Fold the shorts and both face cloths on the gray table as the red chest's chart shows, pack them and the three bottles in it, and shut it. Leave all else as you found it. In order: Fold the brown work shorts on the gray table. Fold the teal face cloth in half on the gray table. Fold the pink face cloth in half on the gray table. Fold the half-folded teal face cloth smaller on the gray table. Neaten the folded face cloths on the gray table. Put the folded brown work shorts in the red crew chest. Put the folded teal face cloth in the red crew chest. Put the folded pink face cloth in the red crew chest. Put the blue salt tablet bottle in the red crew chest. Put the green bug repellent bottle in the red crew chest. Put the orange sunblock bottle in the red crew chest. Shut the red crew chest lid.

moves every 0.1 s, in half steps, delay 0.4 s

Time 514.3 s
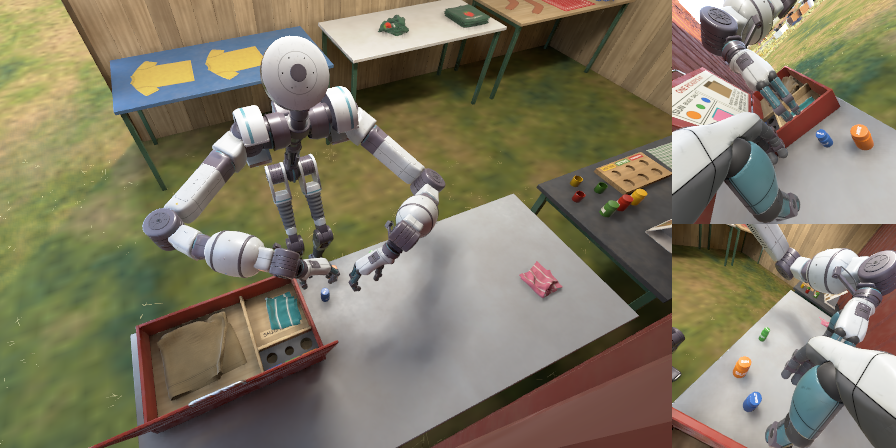C552 R487790411497600499592503540076t521510653i530606654m505606654e360738431 L532790412501599490592503539060t521482653i530402654m506402655e605773520

B503539500
B504540500
B504541500
B504541500
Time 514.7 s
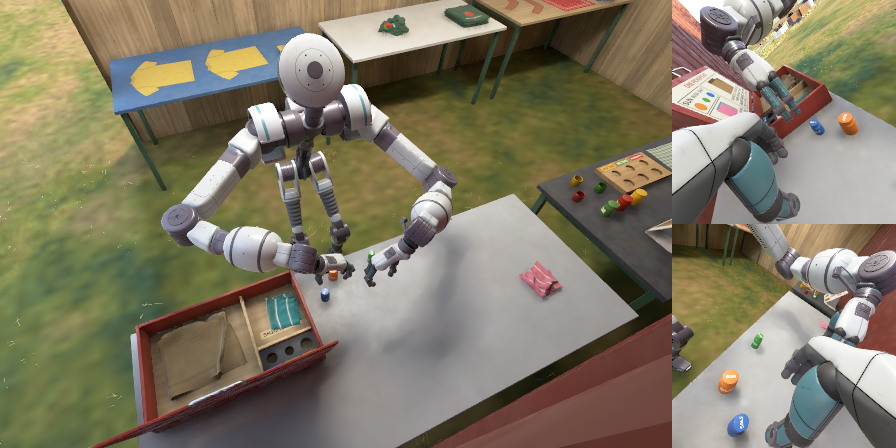C552 R499790415497600499592503540076t521510653i530606654m505606654e371738435 L545790416501599490592503539060t521482653i530402654m506402655e615773524

B503541500
L500500500 B503542500
B503543500
B504543500
